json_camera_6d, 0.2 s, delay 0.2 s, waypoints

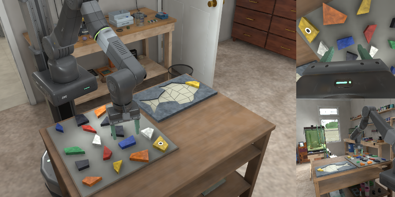R -84 132 982, 3 82 56, -95 20 -24, 77. Base. Camera 719, -3 -83 -56
{"arm": {"position": [-0.084, 0.132, 0.982], "rotation": [0.313, 0.528, -0.790, -0.949, 0.204, -0.240], "gripper": 0.077}, "base": [0.000, 0.000, 0.000]}

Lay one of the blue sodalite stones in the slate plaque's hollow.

{"arm": {"position": [-0.084, 0.151, 0.992], "rotation": [0.297, 0.531, -0.794, -0.954, 0.196, -0.227], "gripper": 0.074}, "base": [0.000, 0.000, 0.000]}
